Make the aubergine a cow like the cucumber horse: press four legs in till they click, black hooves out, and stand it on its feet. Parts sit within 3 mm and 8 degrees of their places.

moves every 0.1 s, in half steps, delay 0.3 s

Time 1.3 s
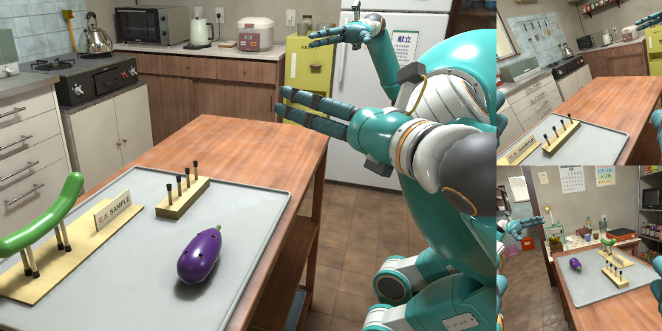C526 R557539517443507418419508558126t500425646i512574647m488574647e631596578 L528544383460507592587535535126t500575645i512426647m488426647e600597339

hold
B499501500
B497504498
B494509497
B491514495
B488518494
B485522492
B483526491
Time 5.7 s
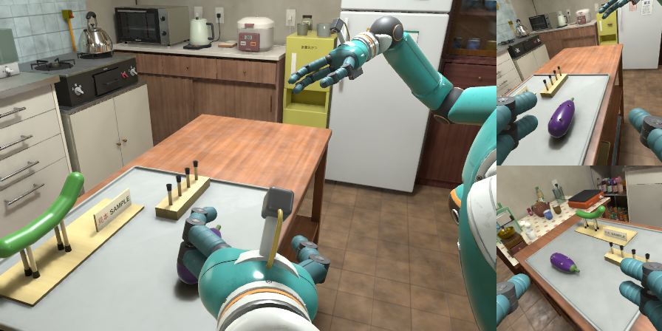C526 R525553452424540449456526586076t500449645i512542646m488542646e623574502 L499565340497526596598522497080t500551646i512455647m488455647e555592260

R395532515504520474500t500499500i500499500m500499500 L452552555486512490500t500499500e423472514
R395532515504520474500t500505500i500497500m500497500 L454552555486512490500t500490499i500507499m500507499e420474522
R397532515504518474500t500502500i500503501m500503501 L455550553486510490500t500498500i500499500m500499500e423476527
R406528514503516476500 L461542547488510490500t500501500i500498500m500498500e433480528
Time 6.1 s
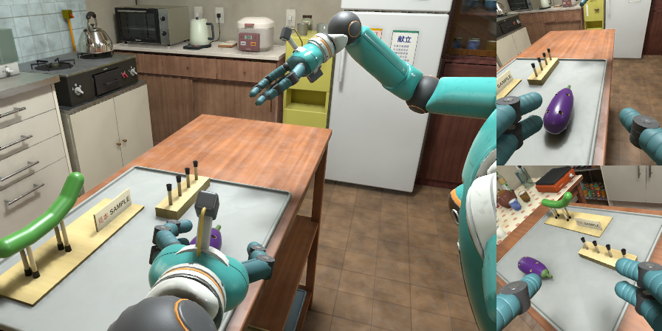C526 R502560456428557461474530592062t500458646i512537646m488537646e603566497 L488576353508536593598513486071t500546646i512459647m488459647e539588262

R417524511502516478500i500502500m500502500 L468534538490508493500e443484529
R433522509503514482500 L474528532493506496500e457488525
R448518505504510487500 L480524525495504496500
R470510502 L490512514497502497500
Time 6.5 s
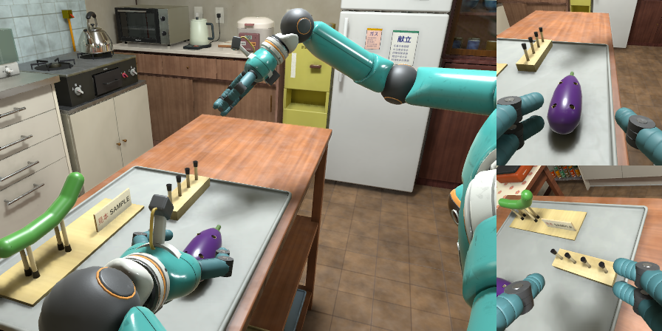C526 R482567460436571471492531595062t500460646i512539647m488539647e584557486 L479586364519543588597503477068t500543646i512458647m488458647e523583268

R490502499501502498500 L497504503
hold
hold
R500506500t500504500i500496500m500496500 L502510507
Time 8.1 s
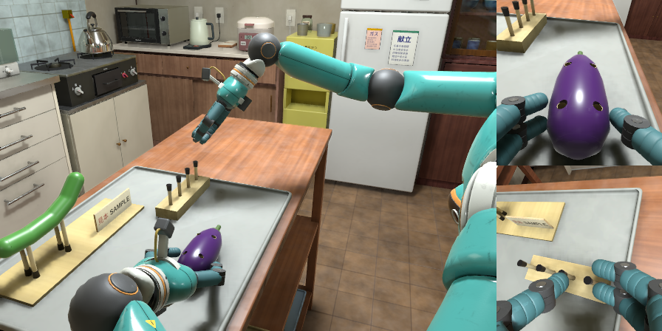C526 R473585459440576476500530595020t500482645i512519646m488519646e579562480 L478605379523545586597500475053t500535645i512465646m488465646e518589276

R501512498t500495502i500502501m500502501 L500500500t500481495i500514497m500513497
Ri500502501m500502501 Lt500469488i500523493m500523493
Rt500495502 Lt500466486i500527492m500526492
R500500500 Lt500466486i500528492m500527492
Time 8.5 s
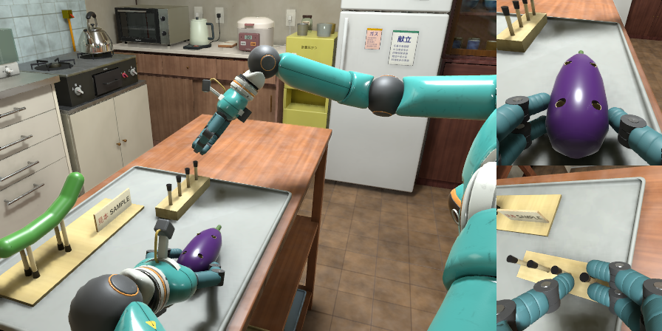C526 R473590458440576476500530595009t500488644i512514645m488514645e579565480 L478605378522545586597500475048t500533645i512467647m488468647e518589276

hold
R500502500
R499510498
R497520495
R497528495
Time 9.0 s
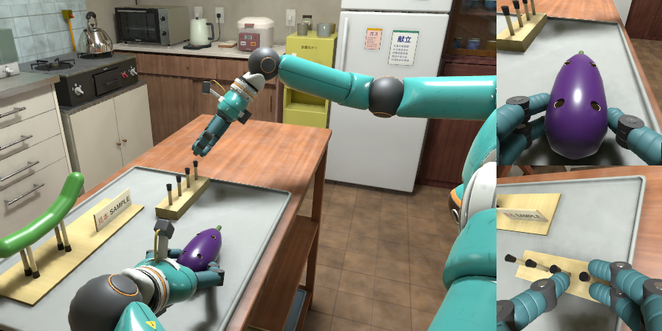C526 R473590458440576476500530595016t500483646i512516646m488516646e579565480 L478605378523545586597500475045t500530645i512468646m488469646e518589276

R497530495t500501500
R499526498t500504498i500498499m500498499
R500522500t500502500i500498500m500498500
R500514500t500503499
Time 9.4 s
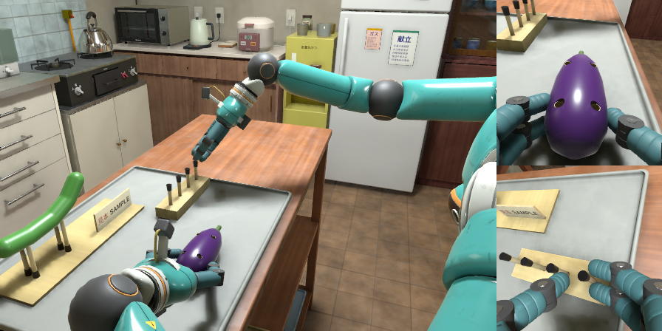C526 R472595457440577476500530595016t500483646i512516646m488516646e580568479 L478605378523545586597500475045t500530645i512468646m488469646e518589276

Rt500505499i500496499m500496499
Rt500499500i500500501m500500501
Ri500501500m500501500
Rt500502501i500497500m500497500
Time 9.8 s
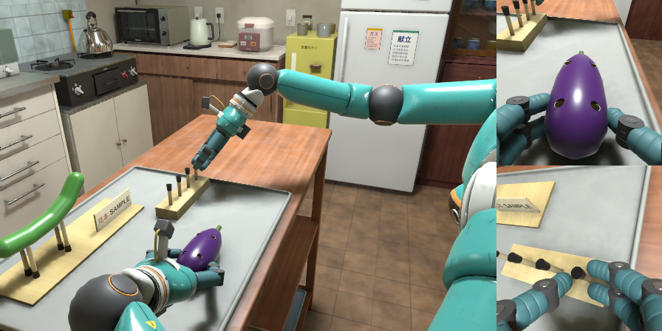C526 R472599457440576476500530595011t500486645i512514646m488514646e580570479 L478605378523545586597500475045t500530645i512468646m488469646e518589276

Rt500503501i500495500m500495500
R500498500t500504500
R501486498t500505500i500496500m500496500
R501468496t500501500i500500499m500495500
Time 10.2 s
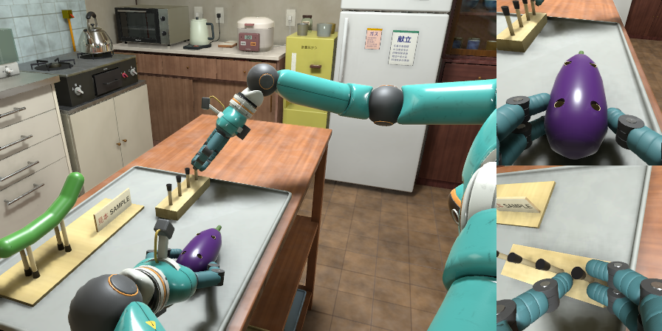C526 R472599457440576476500530595008t500487645i512513646m488513646e580570479 L478605378523545586597500475045t500530645i512468646m488469646e518589276

R501454482t500499500m500495500e495474503
R503450461t500503499i500497499m500499500e494472500
R504462430498500499500t500507497i500494498m500499498e490484493
R508482404498498499500t500510496i500492498m500497497
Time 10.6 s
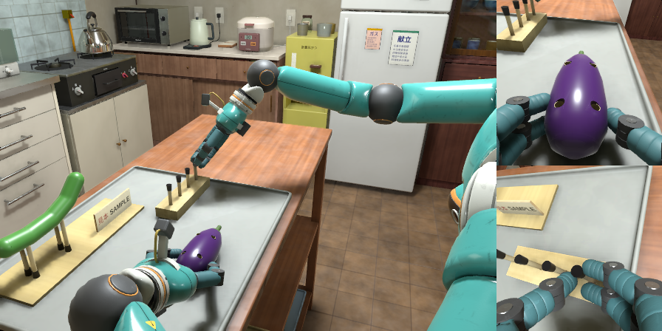C526 R472594456440576476500530595003t500489646i512511647m488507647e579567479 L478605378523545586597500475045t500530645i512468646m488469646e518589276

R507490392i500491497
R508490390498498501500t500506497
R507490392t500505498i500490496
R507490392498498499500
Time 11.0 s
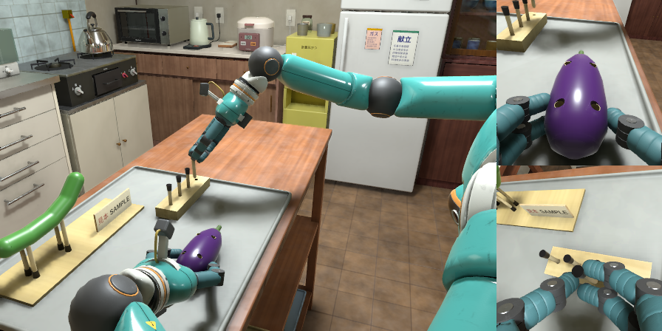C526 R473587439440576475499531595000t500492645i512511647m488504644e576565476 L478605378523545586597500475045t500530645i512468646m488469646e518589276

R507490392
R507492392e470488453
R509490392500498500500
R509490392498498499500
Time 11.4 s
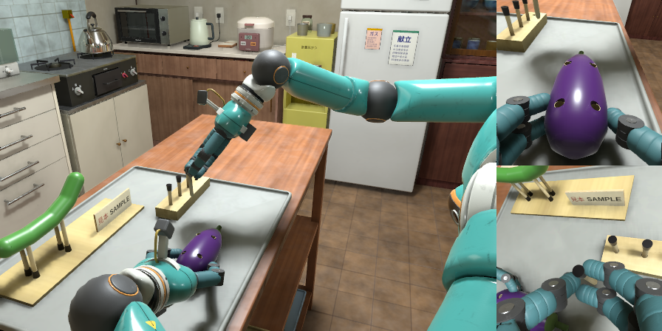C526 R475585415440576474498532595000t500492645i512511647m488504644e570565467 L478605379523545586597500475045t500530645i512468646m488469646e518589276

R508494398498498499500
R507498408
R505510435
R502520465
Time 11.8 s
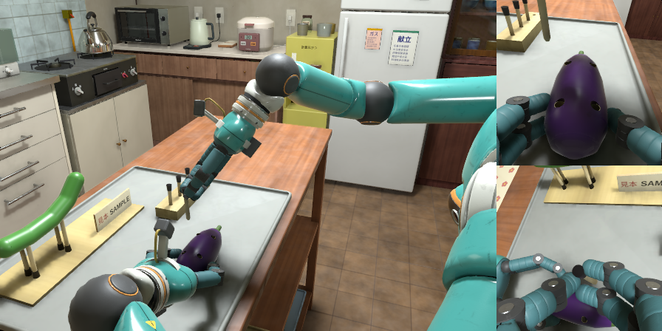C526 R477583392441576473498532595000t500492645i512511647m488504644e563562455 L478605378523545586597500475045t500530645i512468646m488469646e518589276

R500518487
hold
hold
hold
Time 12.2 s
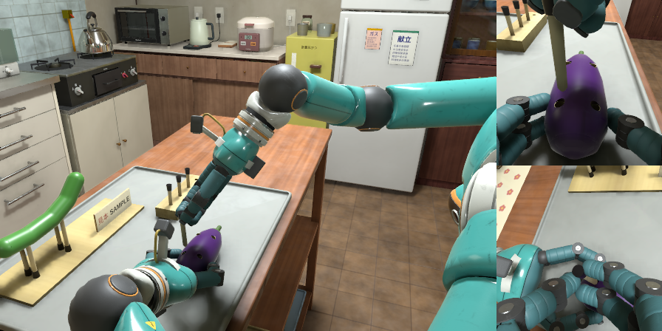C526 R478585379441576473497532595000t500492645i512511647m488504644e561564448 L478605378523545586597500475045t500530645i512468646m488469646e518589276

R501500502499500504500
R501502504498500506500
R500506506498500506500e506506514
R501510504498500506500
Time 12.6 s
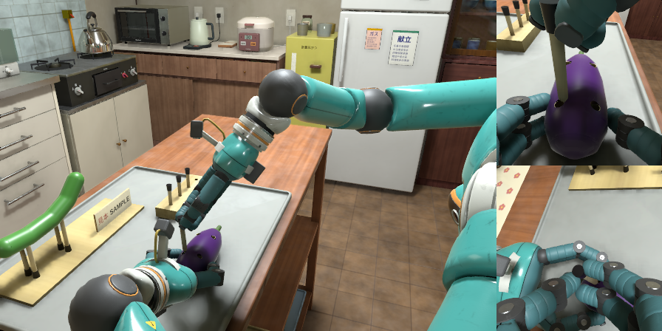C526 R478586379440575472497532595000t500492645i512511647m488504644e561564449 L478605378523545586597500475045t500530645i512468646m488469646e518589276

R499514502
R500518500499500502500
R498518499
R500516500
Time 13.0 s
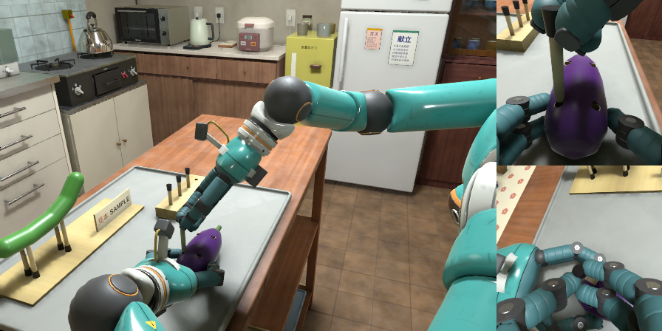C526 R478588380437572471495533594000t500492645i512511647m488504644e563566451 L478605378523545586597500475045t500530645i512468646m488469646e518589276

hold
R500502500
hold
hold
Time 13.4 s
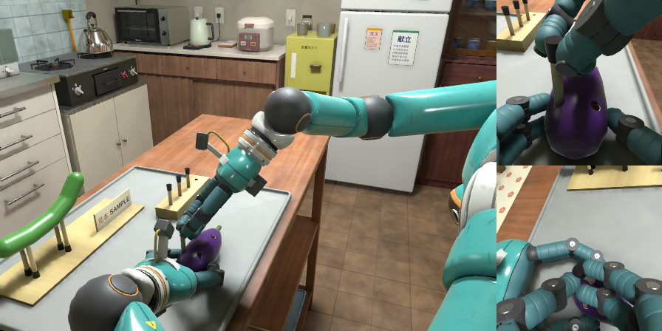C526 R478591380437572471495534594000t500492645i512511647m488504644e563568451 L478605378523545586597500475045t500530645i512468646m488469646e518589276

Rt500504498i500492497m500499500
R500502500t500501499i500497499
Rt500499500i500501500m500501500
R500500500t500498500i500502500m500503500
R501490502t500497500i500503500m500504500
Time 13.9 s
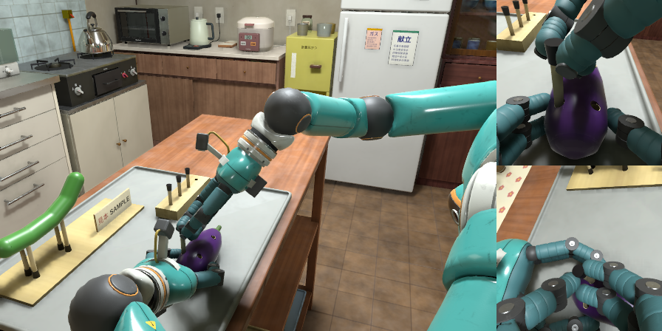C526 R478591380437572471495534594000t500492645i512511647m488503644e563569451 L478605378523545586597500475045t500530645i512468646m488469646e518589276

R501482502t500496500i500504500m500505500
R501478504t500494500i500505499m500508501
R501480504i500503500m500508502
R501488502t500496501i500501500m500507502
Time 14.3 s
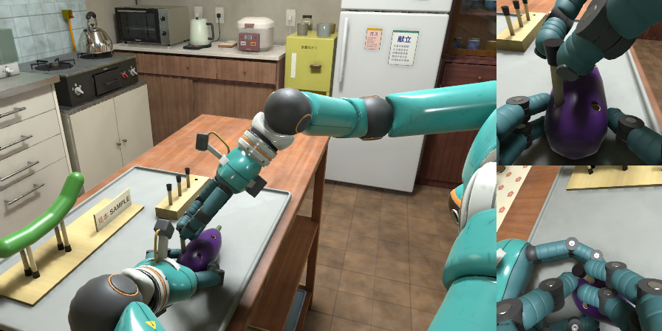C526 R478590380437572471495533594004t500489645i512514647m488506644e563568451 L478605378523545586597500475045t500530645i512468646m488469646e518589276

hold
hold
hold
R490504512
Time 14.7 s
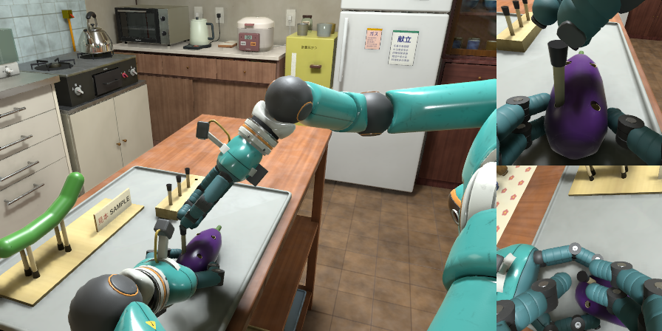C526 R478586381437572471495533594015t500483645i512517647m488515646e563566452 L478605378523545586597500475045t500530645i512468646m488469646e518589276

R483508522
R488516519
R496524507e505508506
R500530500e503510503
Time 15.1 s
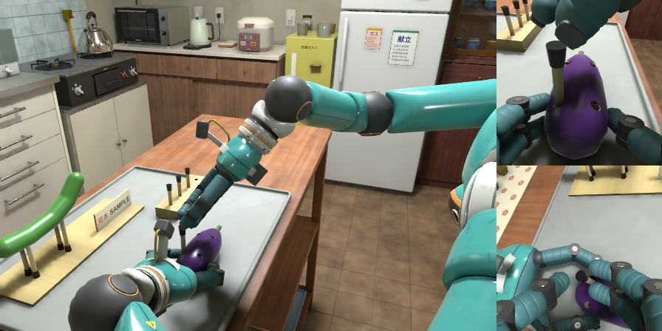C526 R477587383437572471495533594016t500483646i512517647m488516646e563567452 L478605378523545586597500475045t500530645i512468646m488469646e518589276

R500534500
R499534502
Rt500504499 Lt500468488i500529491m500528491
R501528504
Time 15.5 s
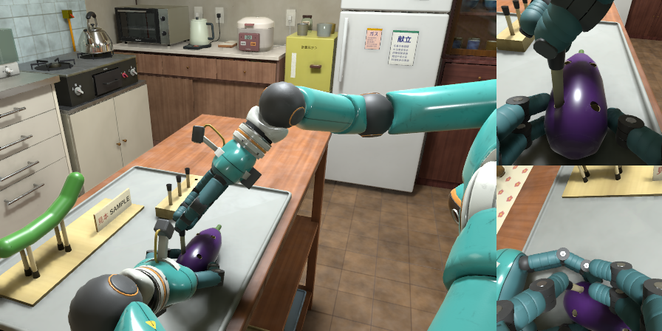C526 R476590384436571470494534594019t500480646i512517647m488516646e564568453 L478605378522545586597500475045t500530645i512468646m488468646e518589276

Rt500507498
R501524504t500508498
R499510504t500509498
R498494506t500509499
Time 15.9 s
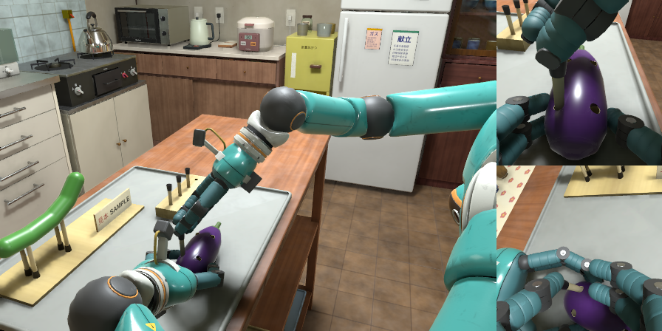C526 R476590383435570469494535593022t500477646i512517647m488516646e564569453 L478605378522545586597500475045t500530645i512468646m488469647e518589276

R496480526t500508499
R495470553505502497500
R492474581
R490490597503500497500t500497501e521488550
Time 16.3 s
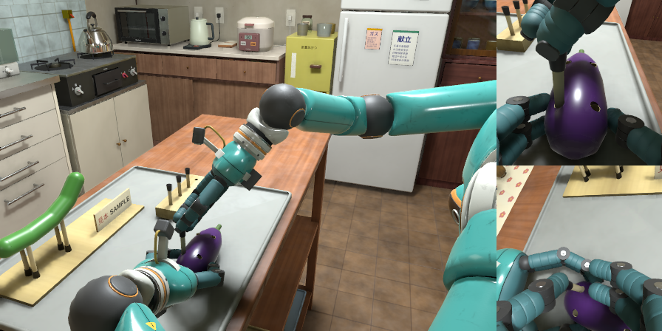C526 R476589385437571470495534594015t500484645i512517647m488516646e564567454 L478605379523545586597500475045t500530645i512468646m488469646e518589276

R489500605t500495501e524492551
R490498603502502499500e526494547
R492500604503502497500
R490500603501502496500
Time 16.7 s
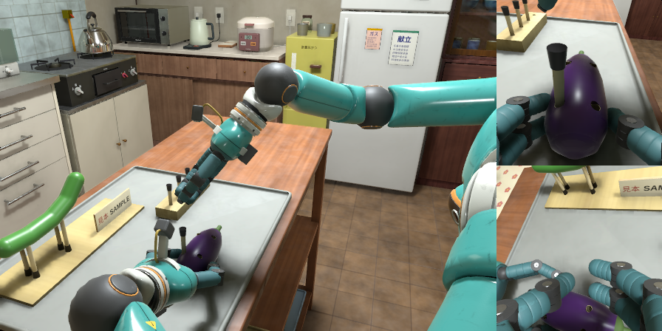C526 R474585403438573473497532595013t500486645i512517647m488516646e568564464 L478605378523545586597500475045t500531645i512468646m488469646e518589276

R489500605501502498500
R490502603502502499500
R491506600503502497500
R493510588
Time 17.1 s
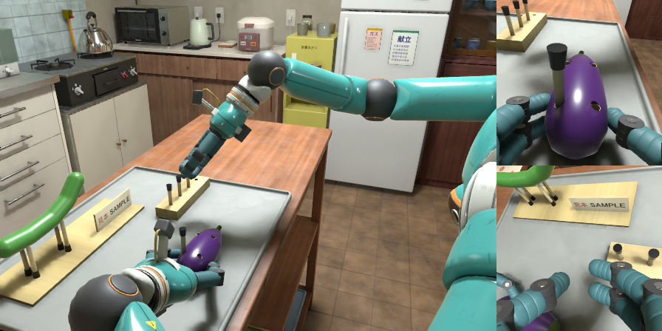C526 R471585426439575474498531595017t500483645i512517647m488516646e573564472 L478605378522545586597500475045t500531645i512468646m488469646e518589276

R495518559
R498526529
R497518510
hold
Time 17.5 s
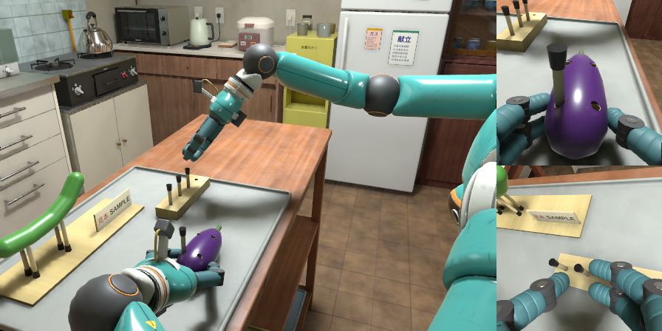C526 R470587446440576476500530595017t500483645i512517647m488516646e575563476 L478605378522545586597500475045t500531645i512468646m488469646e518589276

hold
hold
R501510498
R499520496501502498500
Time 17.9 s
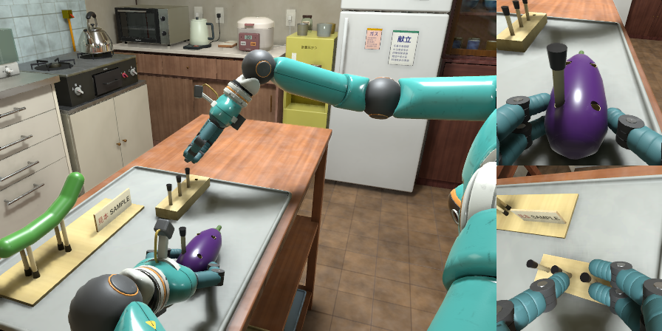C526 R469590448440576476500530595017t500483645i512517647m488516646e576565476 L478605378523545586597500475045t500531645i512468646m488469646e518589276

R497530495e501506498
R497532495i500499500
R501528498t500504499i500497499m500498500
R501522498t500502500i500498500m500499501
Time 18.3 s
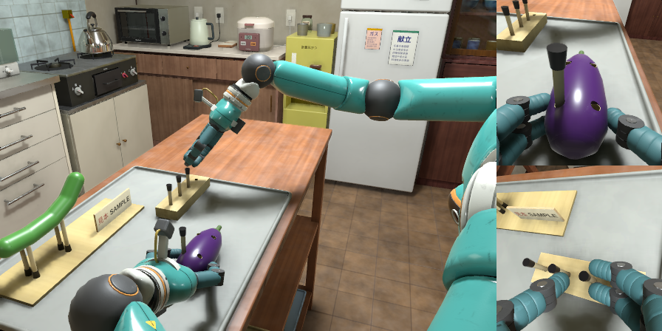C526 R469593447440577476501530595017t500483645i512517647m488516646e576566475 L478605378523545586597500475045t500531645i512468646m488469646e518589276

R500512500t500503499i500497499m500498500
Rt500500501i500499500m500499500
hold
Ri500501500
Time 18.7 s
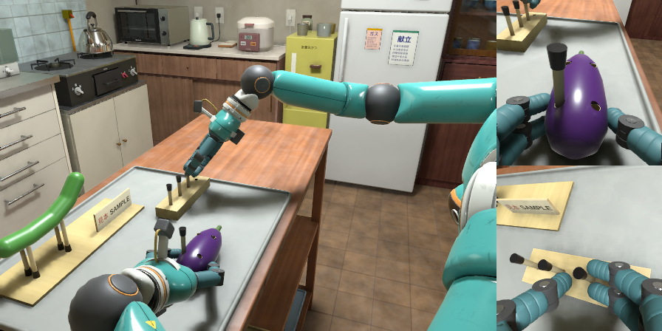C526 R469598447440577476501530595013t500485645i512514646m488515647e576568475 L478605378523545586597500475045t500531645i512468646m488469646e518589276

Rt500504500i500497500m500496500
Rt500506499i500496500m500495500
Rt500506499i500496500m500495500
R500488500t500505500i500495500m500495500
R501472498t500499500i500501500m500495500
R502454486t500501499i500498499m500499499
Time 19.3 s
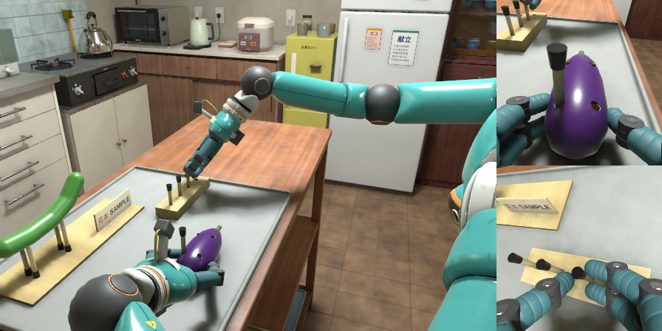C526 R469598447440577476501530595005t500489645i512512647m488511647e576568475 L478605378523545586597500475045t500531645i512468646m488469646e518589276

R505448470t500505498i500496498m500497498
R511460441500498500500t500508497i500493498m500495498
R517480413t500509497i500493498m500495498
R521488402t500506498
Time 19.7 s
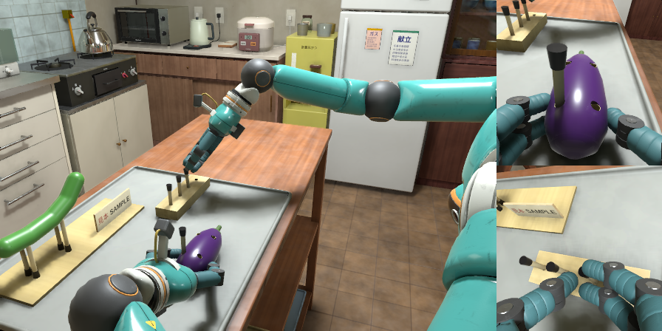C526 R469591445440577476501530595001t500490645i512510646m488506646e575564475 L478605379523545586597500475045t500531645i512468646m488469646e518589276

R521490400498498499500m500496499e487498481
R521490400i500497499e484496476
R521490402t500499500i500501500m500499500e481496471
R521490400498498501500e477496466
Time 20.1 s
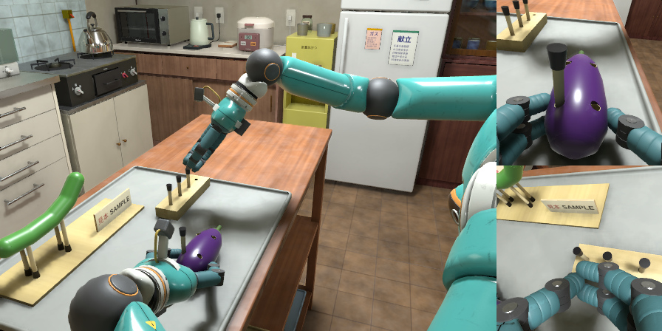C526 R473586427440577476500530595000t500496644i512505645m488504645e572564471 L478605378523545586597500475045t500531645i512468646m488469646e518589276

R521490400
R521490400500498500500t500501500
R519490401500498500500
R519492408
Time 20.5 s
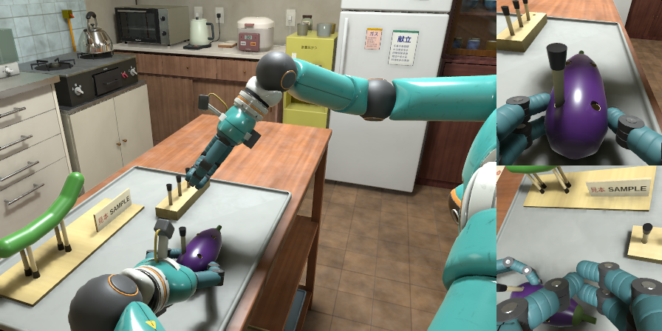C526 R478584405440576474499531595000t500495644i512506645m488504646e568563464 L478605378523545586597500475045t500531645i512468646m488469646e518589276

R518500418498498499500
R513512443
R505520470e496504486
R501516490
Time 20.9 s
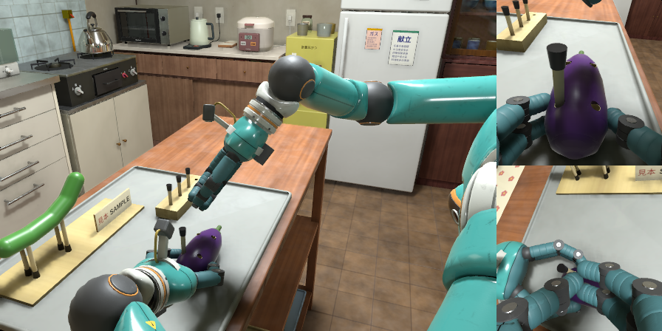C526 R483582384440576474498531595000t500495644i512506645m488504646e563562453 L478605378523545586597500475045t500531645i512468646m488469646e518589276

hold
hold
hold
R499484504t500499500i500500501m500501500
